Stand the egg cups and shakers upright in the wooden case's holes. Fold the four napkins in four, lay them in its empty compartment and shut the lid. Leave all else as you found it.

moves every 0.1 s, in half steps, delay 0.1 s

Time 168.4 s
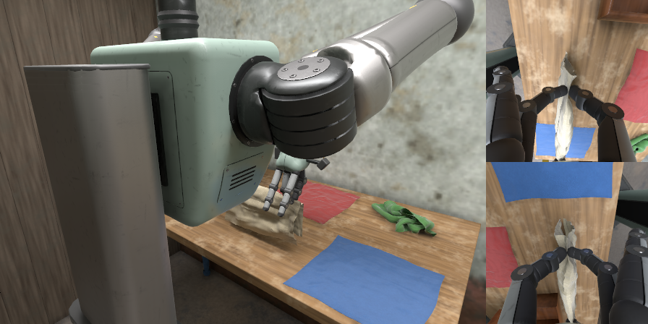C519 R532591433500600500435500424000t500490643i523589640m500508644r477587641e587487398 L489591469500600500565500576000t500511643i523415643m500494643r477422645e435490509

hold
hold
hold
hold
hold
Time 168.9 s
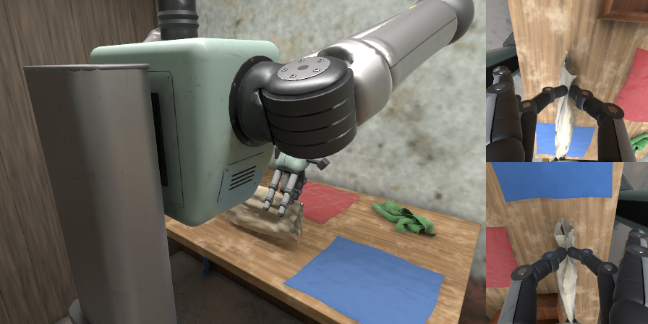C519 R532591433500600500435500424000t500490643i523589640m500508644r477587641e587487398 L489591469500600500565500576000t500511643i523415643m500494643r477422645e435491509

hold
hold
hold
hold
hold
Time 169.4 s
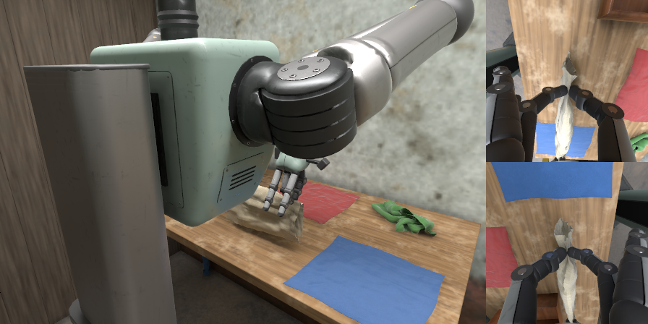C519 R532591433500600500435500424000t500490643i523589640m500508644r477587641e587487398 L489591469500600500565500576000t500511643i523415643m500494643r477422645e435491509

hold
hold
hold
hold
hold
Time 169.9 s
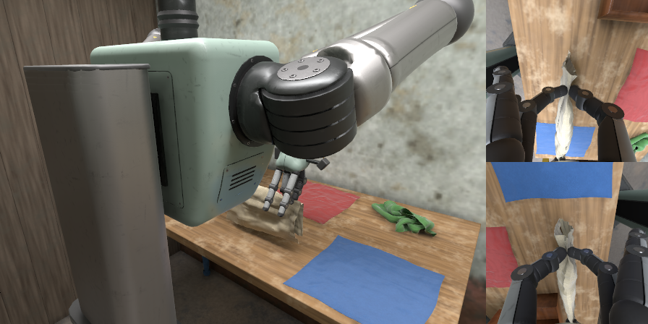C519 R532591433500600500435500424000t500490643i523589640m500508644r477587641e587487398 L489591469500600500565500576000t500511643i523415643m500494643r477422645e435491509

hold
hold
hold
hold
R504500505 L504500505
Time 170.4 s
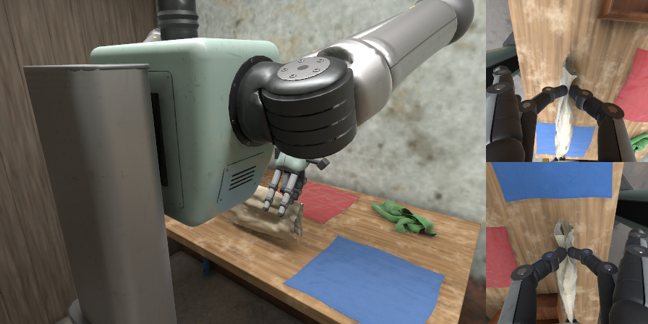C519 R532591433500600500435500424000t500490643i523589640m500508644r477587641e587487398 L489591469500600500565500576000t500511643i523415643m500494643r477422645e435491509

R510500512 L510500512
R522500523 L520500523
R532500533 L529500533
R535500541 L535500541
R537500542 L538500544
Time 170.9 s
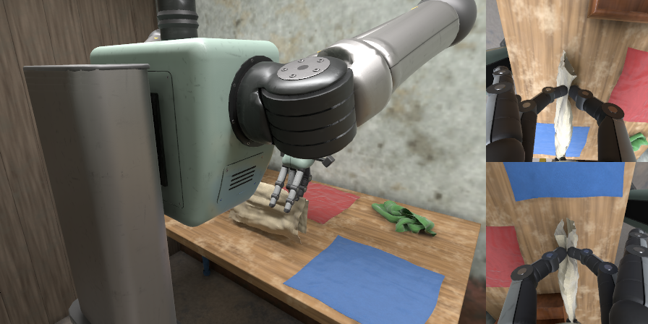C519 R537591440500600500435500424000t500490643i523589640m500508644r477587641e588488397 L495591476500600500565500576000t500511643i523415643m500494643r477422645e436491509

R537500542 L537498542e519496497
R537500542 L537498542
R537500542 L537498542
R537502542 L537500542
R537502542502500499500 L537500542
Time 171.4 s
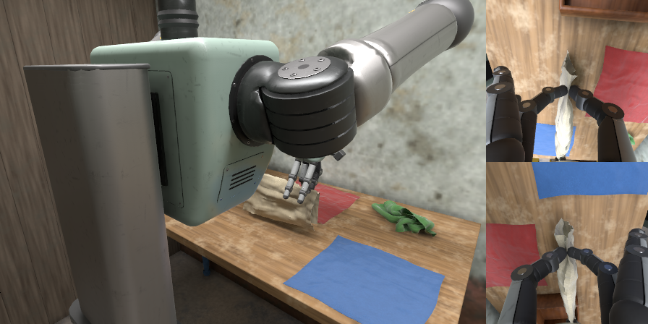C519 R547591452500600500435499424000t500490643i523589640m500508644r477587641e588489398 L505591488500600500565500576000t500511643i523415643m500494643r477422645e440491509

R537500542e489498512 L537502542
R533502538 L533504538
R529506533 L529506533
R517516517 L517514520
R504522502 L503522503
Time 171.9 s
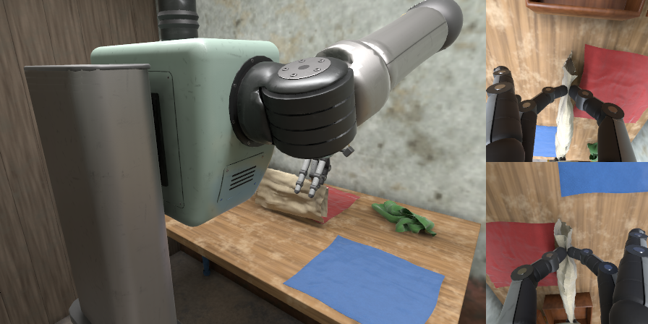C519 R556593463500600500435500424000t500490643i523589640m500508644r477587641e586490401 L514593498500600500565500576000t500511643i523415643m500494643r477422645e446493509

R493524492 L494526490e508508501
R488526486 L488524486
R483528480 L483526480
R481528475498500501500 L479528476500498500500
R479528473 L479528473498500501500
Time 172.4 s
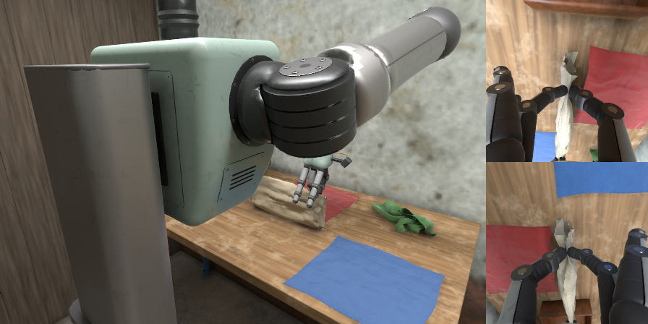C519 R554600460500600500435500424000t500490643i523589640m500508644r477587641e587494402 L512600496500600500565500576000t500511643i523415643m500494643r477422645e447496509

R476528473 L479528473498500501500
R476528473498500501500 L476528473498500501500
R478528472 L476528473498500501500
R479526473 L476528473
R478528472498500501500 L478528472498500501500
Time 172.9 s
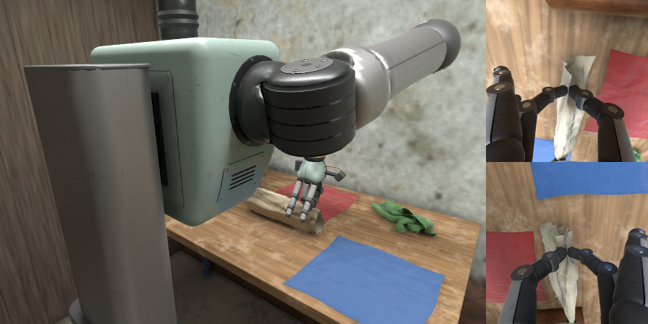C519 R548608453499600498435498424000t500490643i523589640m500508644r477587641e588499403 L506608489499600498565502576000t500511643i523415643m500494643r477422645e445500511

R476528473 L478528472
R476528473500500503500e498512504 L479528473498500501500
R476528473e497512505 L476528473
R478526472498500501500e501520504 L476526473498500501500
R478526472 L478526474
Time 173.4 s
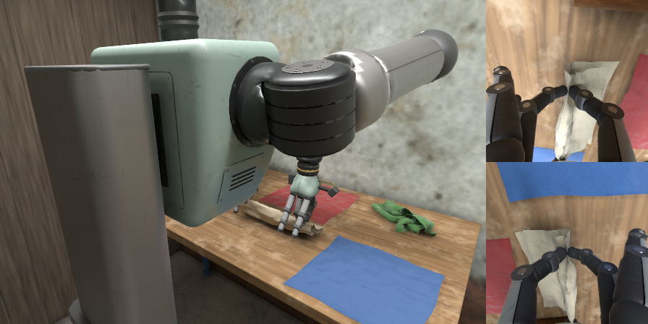C519 R542616446498600498435497424000t500490643i523589640m500508644r477587641e588504404 L500616482498600497565504576000t500511643i523415643m500494643r477422645e445506512

R479528473498500501500 L478528472
R478528472 L478528472498500501500
R476524473 L479526473
R479520476 L479522476e507508499
R482518476498500501500 L479518476e503508500
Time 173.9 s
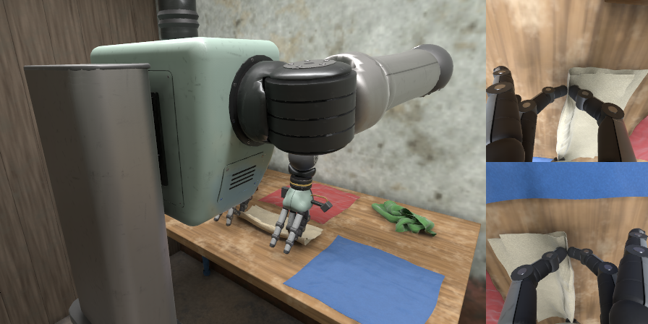C519 R536623439497600497435495424000t500490643i523589640m500508644r477587641e588510405 L494623475497600496565505576000t500511643i523415643m500494643r477422645e445511512

R482514476 L482512476
R483510478 L483510478
R483508480 L484506482
R487506485 L487506485
R492502491 L492502491
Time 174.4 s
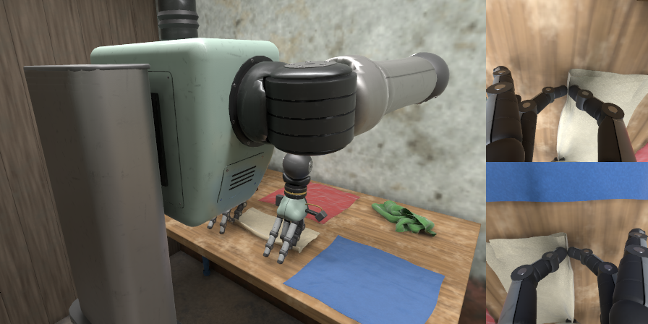C519 R532626434496600496435494424000t500490643i523589640m500508644r477587641e587514406 L490626470497600496565505576000t500511643i523415643m500494643r477422645e445514512

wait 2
L500500497
Lm500523487
Rt500510495i500503497m500483491r500504497 Lt500490495m500515492r500493497
Rt500498500i500504497m500499499r500511492 Lt500501500i500490493m500500499r500486493
Rt500490502i500510492m500510502 Lt500509502i500483488m500488503r500482489
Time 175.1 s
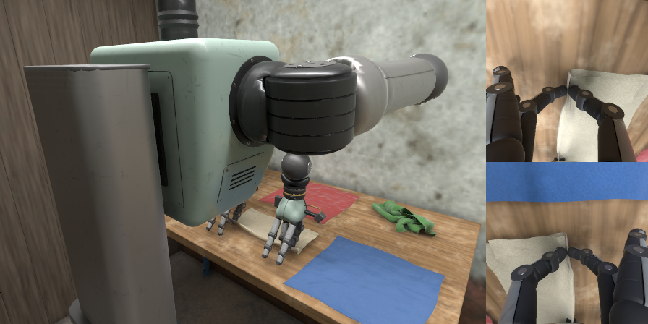C519 R531627433496600496435494424000t500490643i523589640m500508644r477588641e587514406 L489627469497600496565505576000t500511643i523415642m500494643r477419643e445514512

Rt500488502m500512502 Lt500510502m500486503
Rt500490502 Lt500510502r500488491
Rt500495501r500504496 Lt500505501i500493494m500495501
Rr500504496 Li500496496r500494495
hold
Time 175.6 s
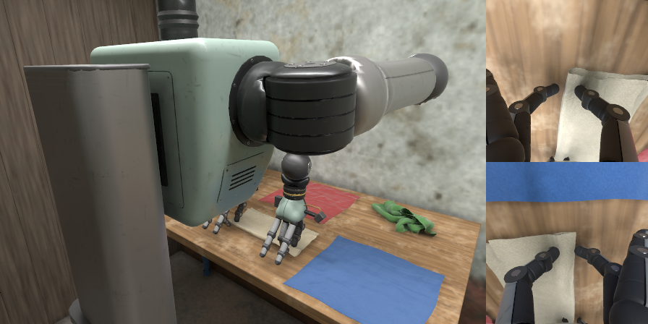C519 R531627433496600496435494424021t500480645i523595636m500519646r477598633e587514406 L489627469497600496565505576022t500521645i523399631m500481646r477399631e445514512

Rr500502498 Li500499499
hold
hold
R500492497502500499500t500496500m500504500 L499490498t500504500m500496500
R500480497503500497500t500492500m500507500 L500480500502500499500t500507500m500493500
R500466497505500496500t500489500m500510500 L500468500505500496500t500510500m500490500
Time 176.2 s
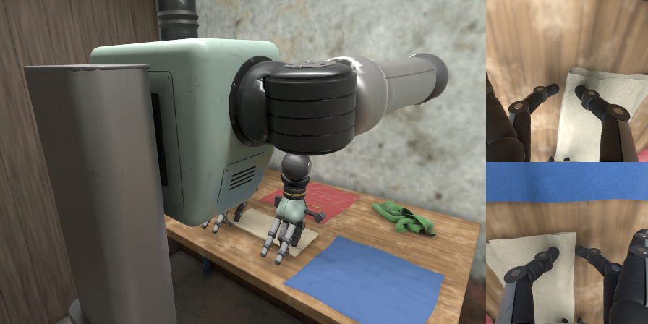C519 R531626433497600496435495424023t500479645i523595636m500520646r477596635e587514406 L489626469497600496565505576023t500521645i523397629m500480646r477397629e445514512

R499456498505500496500t500488500m500511500 L502458499506500498500t500512500m500488500
R496460498505504496500t500488500m500512500e494464500 L506458500506504498500t500512500m500488500
R497468500506510498500t500490500m500509500e496472498 L510466502503510497500t500510500m500490500
R496480501507520496500m500506500 L517478507502520499500m500494500
R493488501509530498500 L523488509500528500500
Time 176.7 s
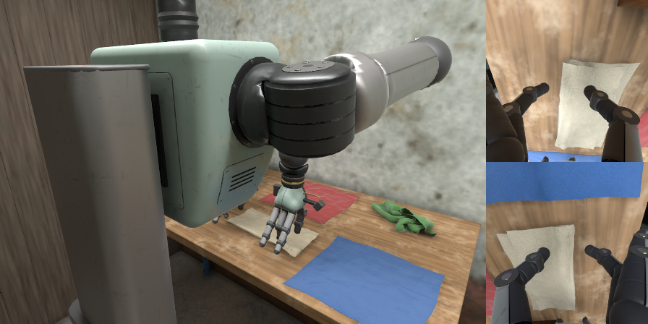C519 R531617433500600501432500427053t500464645i523595636m500535646r477596635e587506405 L490617470500600500567500574053t500536645i523397629m500465646r477397629e444507512

R491494502509534498500 L528494510500532500500
R491494502509534498500 L530494511500534500500
R491494502510534499500 L532492512500536500500e522486494
R491492502511536498500 L530492513500536500500e519484494
R491494502510534496500 L529494512500536500500e519488494
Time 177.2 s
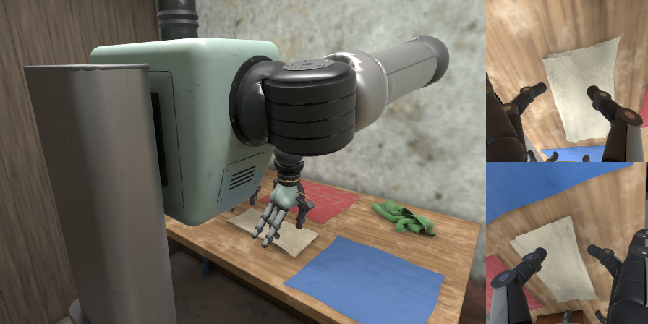C519 R529614435503600509413507451059t500461645i523595636m500538646r477596635e586506406 L498614473500600500587500550059t500539645i523397629m500462646r477397629e448504511

R491494502509534498500 L532494512500536500500
R491494502510534499500 L532492512500534500500
R491494502510536499500 L532492512500536500500
R491494502509536498500 L529494512500534500500
R490494504509536498500e471492525 L530494513500536497500
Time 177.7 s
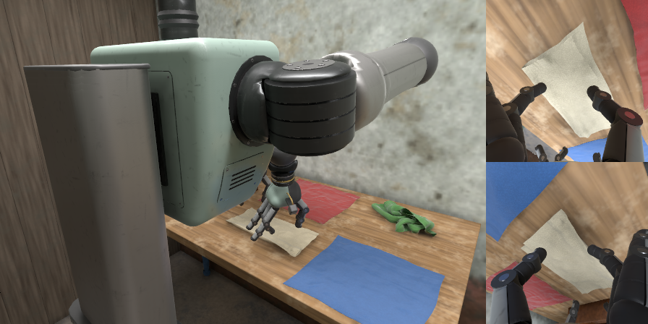C519 R527613436509598516402512482059t500461645i523595636m500538646r477596635e583507410 L507613477499600500598501519059t500539645i523397629m500462646r477397629e454502509

R490494504510536496500e462478530 L530494513500536497500
R490494504510534496500e460468530 L529494512500534500500
R491496505509530498500e461480526 L525496505500530500500
R489500509508528501500e472492519 L523500499500528500500
R485504513508524501500e470490521 L519504494500524500500
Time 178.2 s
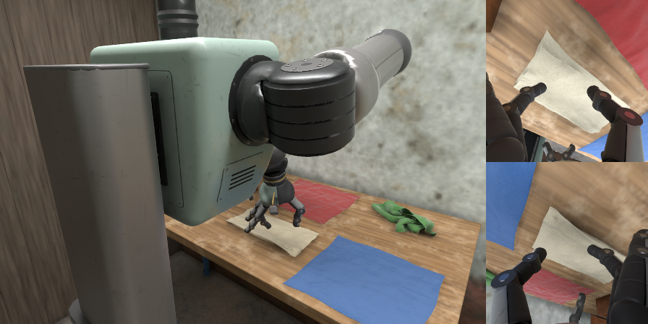C519 R525611438517596521402514515059t500460645i523595636m500538646r477596635e573502418 L515612480500600500599500487059t500539645i523397629m500462646r477397629e459500508

R485508516508520501500e462484523 L516506491498522501500
R483510520508518501500e463492522 L514510488498522501500
R481510521510518502500 L514512485498520501500
R480512520508520503500 L514512483498520501500
R481512521508520503500 L515510484497520500500
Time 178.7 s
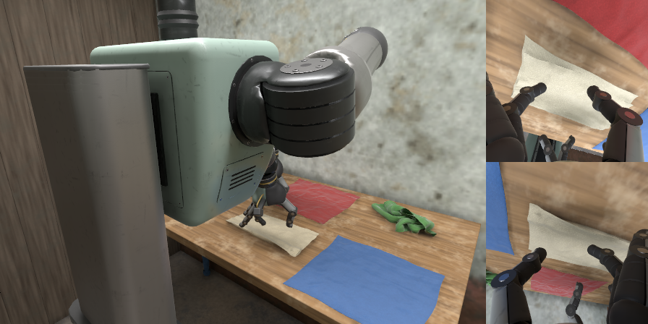C519 R521613442520595524406511534059t500460645i523595636m500538646r477596635e564501424 L519614478499600499594501467059t500539645i523397629m500462646r477397629e465501505

R481510521510520502500 L515510484497522500500
R481510521510520502500 L512512484498522501500
R481510521508520501500 L512512484498520501500
R481512521508520501500 L515512484498520501500
R481512521510518502500 L514510485500520500500
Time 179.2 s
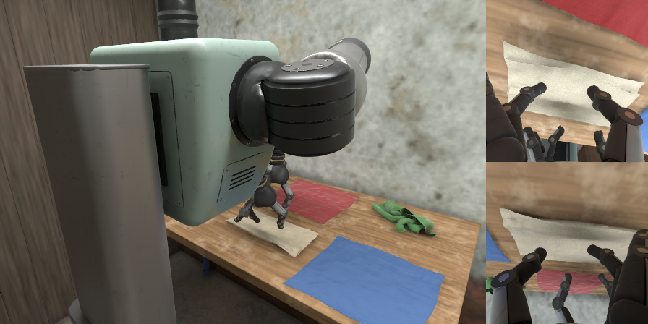C519 R516617449523593528415505553059t500460645i523595636m500538646r477596635e557506428 L523617474497600497585501448059t500539645i523397629m500462646r477397629e471502503

R485510519510516502500 L512508487499518498500
R488506513506514500500 L511506488497514500500
R492504507503510500500 L505504490498510501500
L503502495
R499500498 L500500497
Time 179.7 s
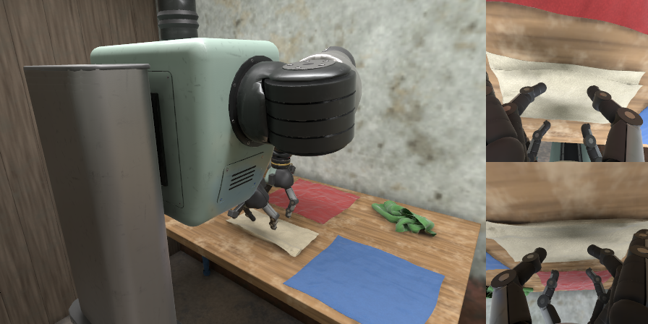C519 R512619454526592530424501565059t500460645i523595636m500538646r477596635e551509431 L526620471496600496576500435059t500539645i523397629m500462646r477397629e475504501

hold
hold
R499504498 L500504497
R499512496 L499512496
R499520496 L499518496502500499500
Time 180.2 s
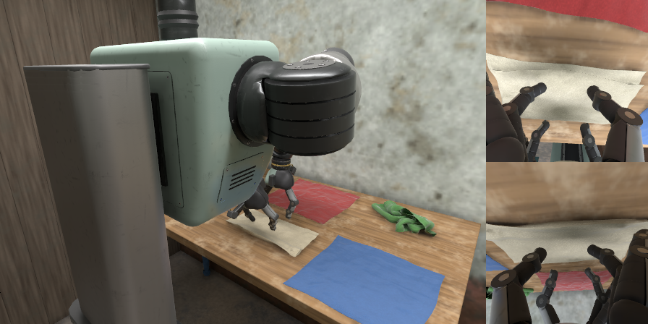C519 R512620454526592530424500565059t500460645i523595636m500538646r477596635e550510431 L526621471496600496576500435059t500539645i523397629m500462646r477397629e476504501

R499524496503500500500e493514504 L499522496
R499522496e493514504 L498520494
R499518496e494510502 L498518494
R497516497e498510501 L500514497e506506498
R499512498 L500512497e506504498
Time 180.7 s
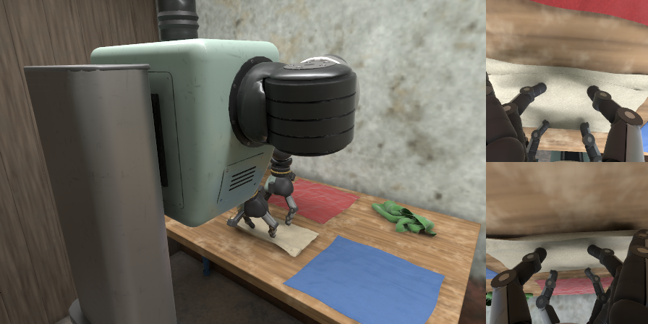C519 R512626454526591531424499565059t500460645i523595636m500538646r477596635e549513432 L526626470497600496576500435059t500539645i523397629m500462646r477397629e477508501

R500510497 L500510497e506504498
R500510497 L499510498
R499506498
Rt500502500i500508493m500498500r500507494 Lt500499500m500502500
Rt500504500i500507494m500495500r500506495 Lt500497500i500501501m500505500r500501501
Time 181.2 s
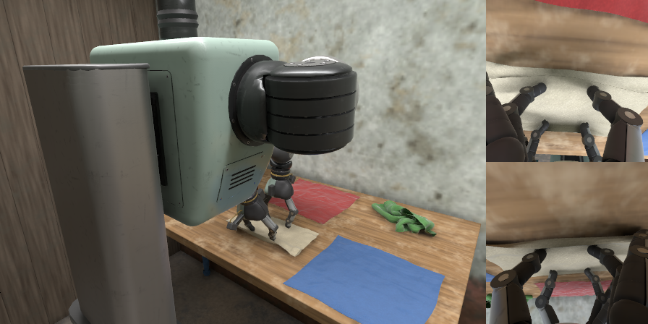C519 R512628454527591531424500565060t500460645i523595636m500538646r477596635e548515432 L526628470497600496576500435059t500539645i523397629m500462646r477397629e478509500

R500504497t500509499i500504496m500488498r500503497 L500504500t500492499i500504503m500511499r500504503
Rt500516497i500499500m500477495r500498501 Lt500486498i500506505m500520496r500506505
Rt500524495i500496503m500470491r500494505 Lt500479495i500506505m500528492r500506505
Ri500496503m500478494r500494505 Lt500482496i500506505m500521494r500506505
R497502500503498503500t500513498i500499500m500490498r500494504 Lt500489498i500506504m500509498r500505504
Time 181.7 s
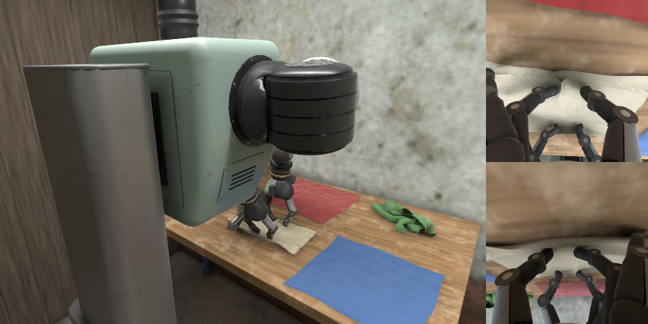C519 R512628453527591531424500565019t500475642i523593638m500512640r477597634e548516432 L526628470497600496576500435021t500525642i523403634m500486641r477403634e478509500

Rt500502501i500503498m500503503r500499500 L497500497501500502500t500498501i500501501m500497503r500501501
R500500497t500496503i500507494m500512506r500506495 Lt500505503i500495496m500489505r500495496
R500502497501500502500t500488504i500514488m500520506r500510492e512510495 L500500497501500502500t500511503i500491493m500483505r500492493
R500502497501498502500t500492504i500510492m500512505e517516496 L500500497501500502500t500507503i500493494m500489504r500493494
R502504499503498503500t500488504m500509502 L500502497t500509503m500490503
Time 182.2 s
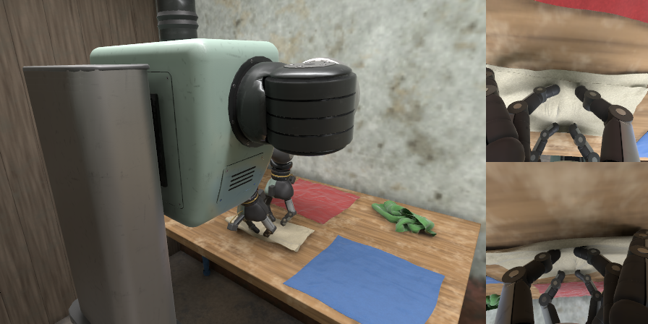C519 R512628454525591533423498564022t500481642i523597634m500520645r477599632e550516432 L526628470496600497576501435023t500521643i523400632m500481644r477401632e478509500

R503504497t500490504m500502501r500502498 L500504497503500503500t500506503m500494503
R505506496503500503500t500489503 Lt500506503i500497498m500494502
R505506496503498503500t500494503m500498500 Lt500503502i500498498m500498501
R505508496t500498501m500496499 L500506497503502503500t500500501m500504499
R505508496503498503500t500503500i500498501m500490497r500498502 Lt500495499i500503502m500512497r500503503
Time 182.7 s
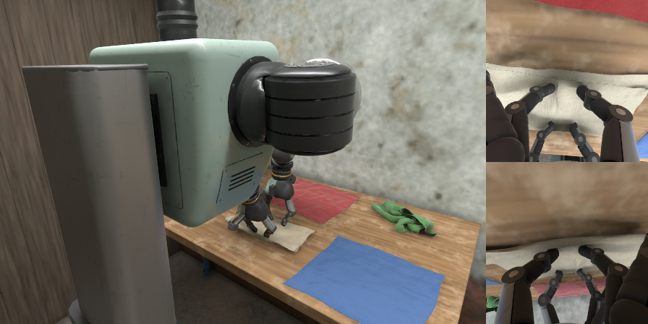C519 R512628454522591535422495563027t500480643i523602629m500524647r477602629e552517431 L526628470495600498576502435030t500523644i523398630m500475647r477398629e479509499

R503508497502498506500t500508498i500495504m500482494r500496504e525512492 L500508497503500503500t500489497i500506505m500521493r500505504
R502508499502498506500t500513496i500494505m500476490r500494505e528518489 L499508498504500505500t500483494i500506505m500527488r500506505
R498508501504498505500t500515495i500494505m500479490r500494505e520516493 Lt500485495i500506505m500521491r500506505
R497506500504498505500t500510498i500494505m500490497r500494505 L498504501503500503500i500506505m500511496r500506505
R497504500504498505500t500504501i500493505m500499502r500493505 L496502501504500505500t500493499i500507505m500507499r500507505
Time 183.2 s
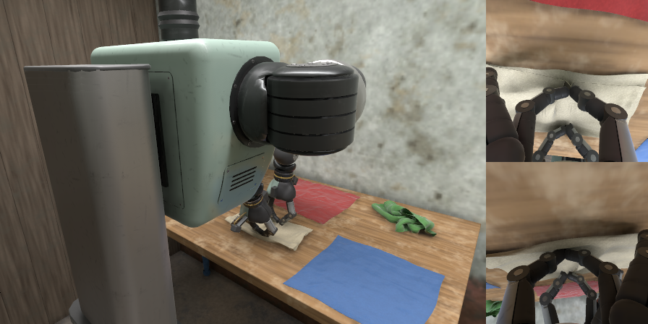C519 R512629453519591537422491561000t500490640i523596635m500503639r477596634e557519429 L527629470493600500576506435000t500512641i523405635m500496640r477404635e482509498

R497504500505498506500t500502501i500493504m500501502r500493505 L497504500504500505500i500507504r500507504
R497506500505496506500t500505499i500493504m500496499r500493504e525514489 L499504498503500503500t500492498m500507498r500507504
R497506500504496505500t500506499i500493504m500494498r500493504 L497506500503500503500t500490497i500505503m500511496r500507504
R497506500t500511496i500493504m500486493r500493504e518516493 Lt500486494i500507504m500517491r500507504
Rt500513495i500493503m500482491r500493504 Lt500485493i500507504m500519490r500507504
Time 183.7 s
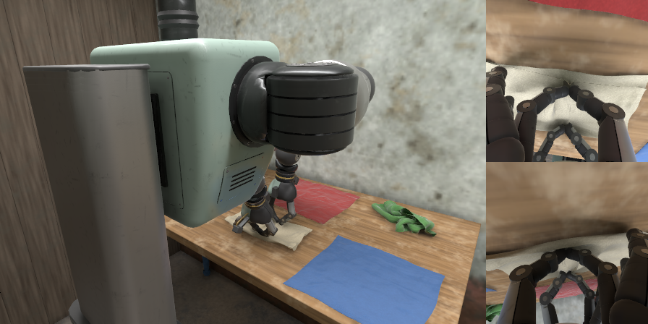C519 R512628453515590541420486559000t500491641i523585641m500504642r477586641e561520427 L527628469490599503575509435000t500511642i523414641m500496642r477415641e484509496

Rt500514494i500495502m500482490r500494503 Li500504502r500506503
Ri500496502m500481490 Lt500485493i500503501
Rr500497501 Lm500520489r500503501
Rt500495504i500523485m500506505r500523485 Li500502501
Rt500497504m500504505 Li500502501
Rt500498503m500502504
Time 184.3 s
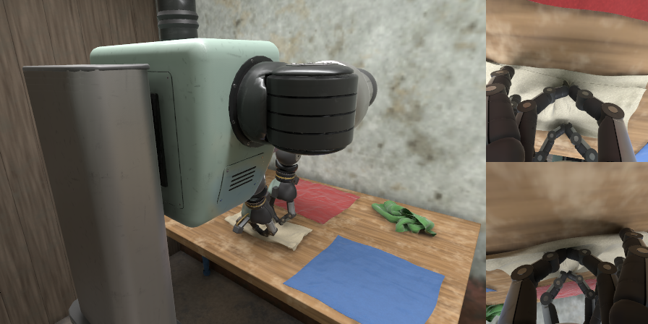C519 R513628453515590541420486559000t500492642i523583643m500505643r477584642e562521426 L527628470490599503575510435000t500510642i523421645m500496642r477422645e485509496

Rt500500502m500498501 Lt500484493
Rt500500502m500495500
Rt500501502m500494500
Rm500494500
Rt500502502m500493499
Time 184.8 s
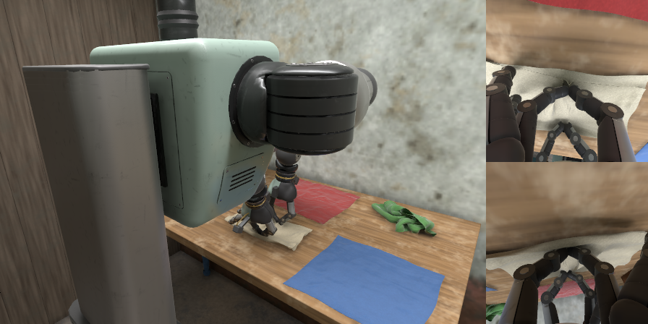C519 R513628453515590541420486559000t500493643i523602630m500507648r477602629e562521426 L527628469490599503575510435000t500510643i523422645m500496642r477423645e485509496

hold
Rt500503501
Rt500504501
Rt500504500
Rt500505498i500499501m500485493r500499501
Rt500513493i500495504m500473485r500496503
Rt500519488i500494505m500463476r500494505
Rt500520489i500494505m500463476r500494505
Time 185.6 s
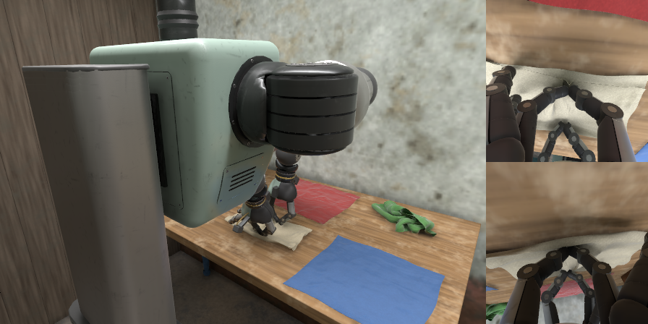C519 R513628453515590541420486559000t500495645i523601631m500506649r477601630e562521426 L527628469490599503575510435000t500510643i523422645m500496642r477423645e485509496

Ri500494505r500494505
Ri500493505r500494505
Ri500493505r500493505
Ri500493504r500494504
Ri500493504
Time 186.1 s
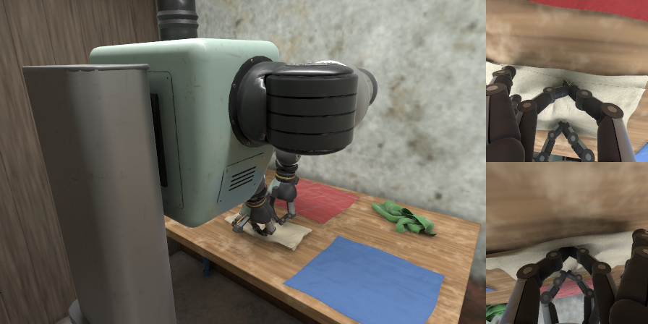C519 R512628453515590541420486559000t500495644i523591638m500505648r477592638e562521426 L527628469490599503575509435000t500510643i523422645m500496642r477423645e485509496

Rt500519489m500465477r500498501
R497510503497502500500t500512493i500502499m500474484r500503498 L496506501t500490495i500494497m500514493r500493497
R497510503496504498500t500505498i500511493m500487493r500510493 L496506501499500498500t500499500i500486492m500501501r500486492
R498508501496504495500t500496501i500515490m500502498r500514489 L496506501497500497500t500509502i500482490m500488504r500479487
R498508501496502495500t500498501i500512491m500500499 L496506501497500497500t500507502i500481487m500489504
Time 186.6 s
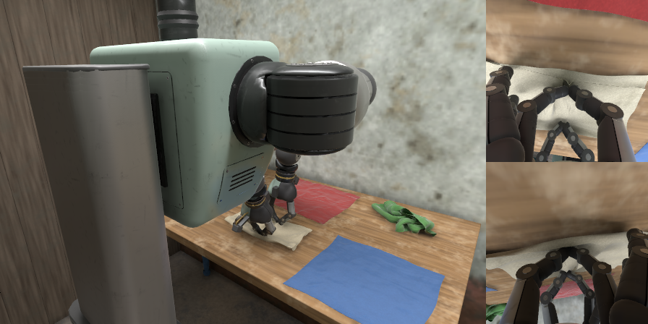C519 R512628453515590540421487560000t500495644i523589640m500505648r477592638e561521427 L527628469490600503575509435000t500510643i523417643m500496642r477417642e484509496

R498508501496502495500t500494501i500508493m500502499r500504496 L496504501497500497500t500511503m500485504r500489492
R497506500496502495500t500494502m500500499r500504496 L497504500497500497500t500509503i500493494m500495502r500494495
R497506500497502497500t500490502m500504499 Lt500513503m500495500
R499506498497502497500t500491503m500502500r500506494 L500504497499500498500m500498500
R500506497497502497500t500487503m500504500 L500504497497500497500t500517503i500499499m500493500
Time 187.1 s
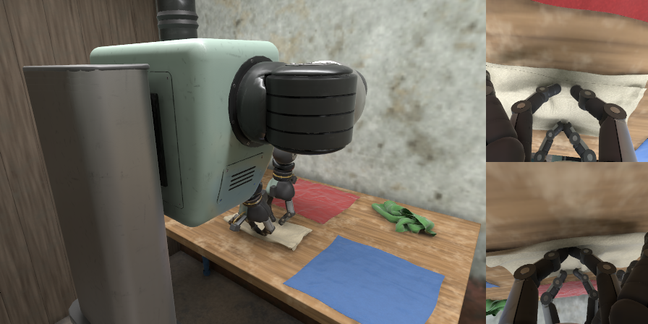C519 R512628454520591537422492562000t500493643i523602630m500509647r477598633e557521429 L526628470493600500576505435013t500515643i523398630m500484646r477399630e481509498

R502504496496502495500m500502500r500504496 Lt500514503m500495501
Rt500483503m500505500r500504496 L500506497499500498500t500516502m500492500
R503506497497502497500t500486503m500501500 L500506497499500498500m500494500
R503506497497502497500t500483503m500504500r500504496 L500506497499500498500t500516501m500491500
R503506497496502498500 L500506497499500498500t500514501m500496500
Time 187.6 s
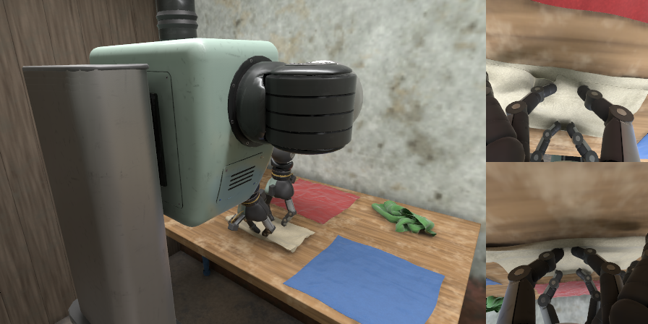C519 R512628454523591535423495563011t500486643i523602629m500514647r477598633e555521430 L526628470495600498576502435032t500526645i523397629m500476646r477398630e479509499

Rt500481503m500506500 Lt500515501m500496500
R503506497499502498500t500484503m500503500 L500504497498500501500t500513500m500497500
Rt500482502m500505500r500504496 Lt500513500m500496500
R503506495499502498500 L500504497500500500500t500511500m500495500
R503506495t500482501m500506500 Lt500508500m500495500
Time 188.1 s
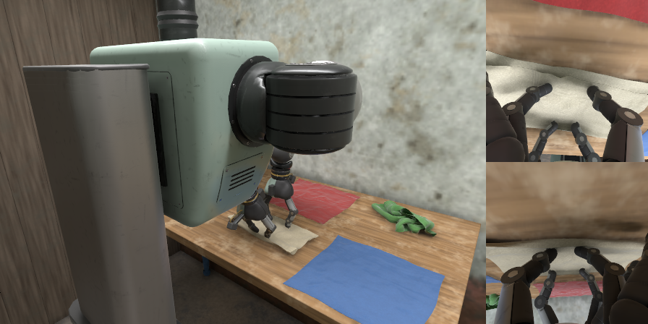C519 R511628454525591533423498564026t500476644i523602629m500519647r477598633e553521430 L526628470496600496576501435052t500540645i523397629m500471646r477398630e478509500

R502504496499500498500t500486501 L500502497500500500500t500507500m500492500
Rt500485501m500507500r500504496 Lt500505500m500492500
Rm500507500 L500502497500500500500m500490500
Rt500489500m500511500r500506494 Lm500491501
Rt500488499m500514500 Lt500499500i500501501m500504500
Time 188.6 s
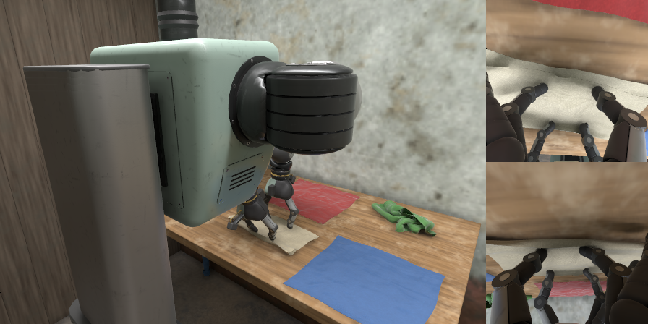C519 R512628454526591532424500565048t500461645i523602629m500526646r477598633e552521431 L526628470497600496576500435065t500546645i523397629m500464646r477398630e478509500

Rt500488499m500516500 L500500497t500492500i500504504m500514499r500503503
Rt500492499m500514500r500504496 Lt500486499i500506505m500523496r500506505
Rm500503500 Lt500483498i500506505m500523494
Rt500509500i500498502m500486499r500502498 Lt500498501i500497497m500489502r500497497
Rt500520499i500495504m500472495r500499500 Lt500504501m500481504
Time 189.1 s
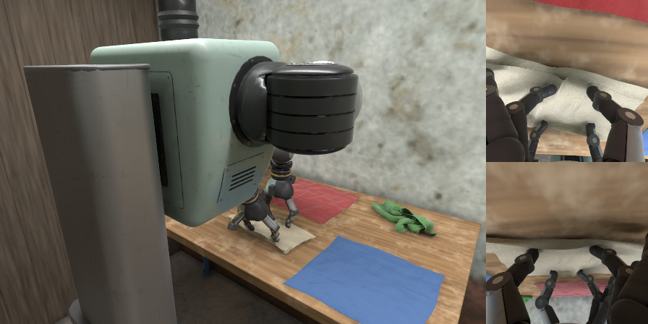C519 R512628454526591532424499565075t500448644i523602629m500541646r477599633e553521431 L526628470497600496576500435037t500536644i523403634m500481643r477403634e478509500

Rt500528498i500494505m500463490r500497503 Lt500508502
Rt500524497i500494505m500474492r500495504 Lt500507501r500498498
Rt500518498i500494505m500486497r500496503 Lt500506500m500494500
Ri500493505m500497502r500495503 Lt500505500m500495500
Rt500505500i500493504m500502504r500496503
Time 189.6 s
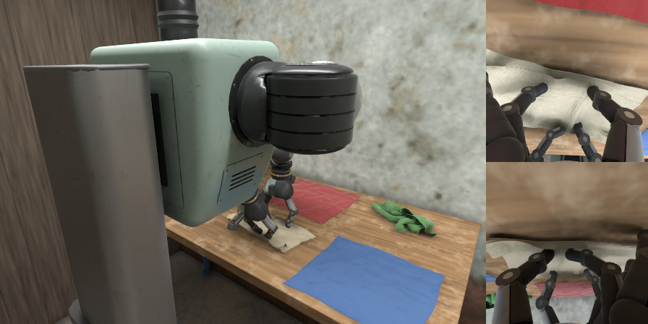C519 R512628454526591532424500565012t500474642i523595635m500504638r477593637e552521431 L526628470497600496576500435058t500540645i523397629m500464647r477398629e478509500

Rt500502501i500493504m500504504r500497502
Rt500499502i500493504m500506504r500497502 Lm500497500
Rr500501499 Lt500502500
Ri500499501m500503502r500503497
Rt500498501i500503499m500502502r500504497 Lt500501500m500499500
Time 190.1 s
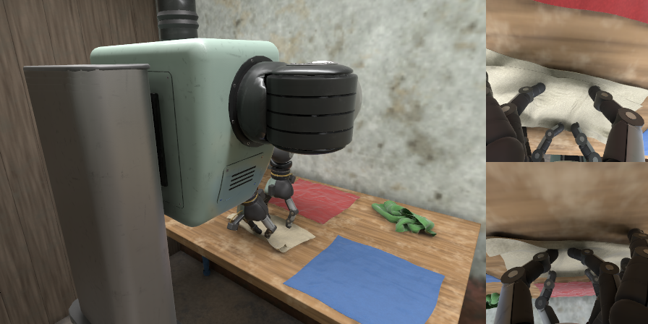C519 R512628454526591532424499565012t500478643i523587640m500508643r477588640e552521431 L526628470497600496576500435063t500541645i523397629m500461646r477398629e478509500

Ri500505497
Ri500506496m500502501r500504498
Ri500506495m500501501r500504497 Lm500500501
Ri500506496r500504497 Lt500500501m500501501
R502496499i500505496r500504497 L500496500
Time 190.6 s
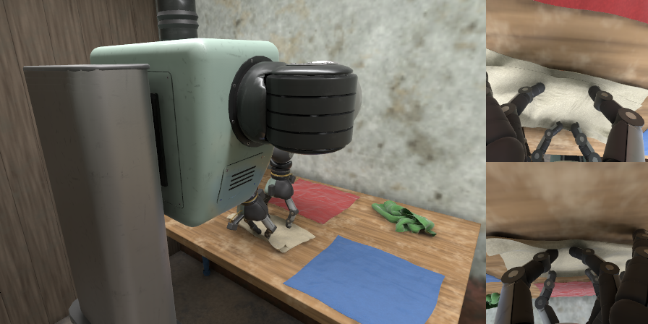C519 R512628454526591532424499565015t500478644i523593637m500511646r477594636e552521431 L526628470497600496576500435063t500541645i523397629m500460646r477398629e478509500

R502488499i500504497r500504497 L502490499
R500480500t500499501e498476501 L503482500t500499500m500501500
R499474498t500503501i500505496m500507500r500504496e493466504 L503476503
R496476498498504501500t500500501m500510500e494470502 L503476503500502500500t500499499
R494480500497508505500t500496500m500513500r500504496e502476499 L503480500497506500500
